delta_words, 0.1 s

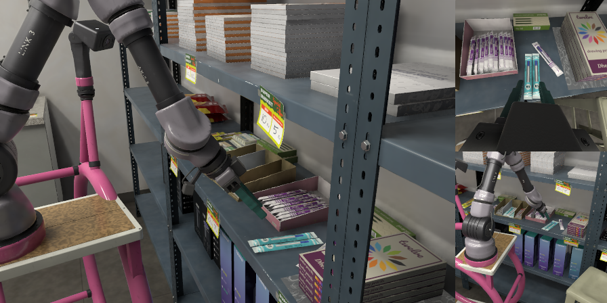R 65 448 831, 62 78 10, 14 1 -99, 33. Camera 1493, 0 35 94, 100 1 0

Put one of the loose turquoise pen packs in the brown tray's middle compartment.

R right 37 down 20 near 10 ccw 3 tipright 5
